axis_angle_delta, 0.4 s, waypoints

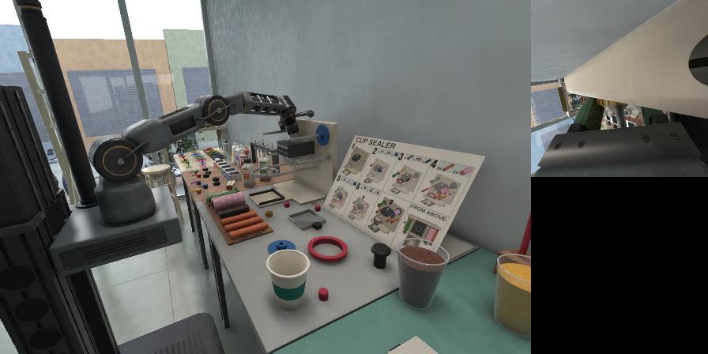R 769 273 273, 49 61 -63, -2 -71 -70, 56. Base. Camera 151 -766 452, 39 87 -32, 90 -43 -7

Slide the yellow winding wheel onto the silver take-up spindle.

position: 0.0 0.1 0.0; rotation: 0.17 0.24 0.96 0.1; gripper: 6.2
